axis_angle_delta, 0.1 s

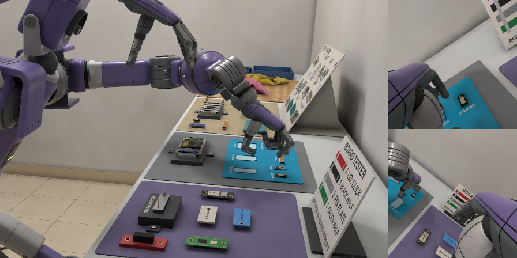R 442 -199 282, 0 0 -100, 100 0 0, 96, tips 15 -12 123, 21 106 124, 4 106 125, -13 107 122. L 683 -32 44, 1 -4 -100, -100 7 -1, 32, tips 16 -15 108, 16 -79 108, 7 -44 74, -10 -40 66. Base. Camera 554 -1121 396, -4 97 -26, 100 6 4

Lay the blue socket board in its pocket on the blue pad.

right position: 0.0 0.0 0.0; rotation: -0.99 -0.06 -0.14 0.1
left position: -4.8 1.8 0.9; rotation: -0.97 0.24 0.00 2.6; gripper: 3.2; thumb: 0.0 0.0 0.0; index: 0.0 0.0 0.0; middle: 0.0 0.0 -0.1; ring: 0.0 0.0 0.0
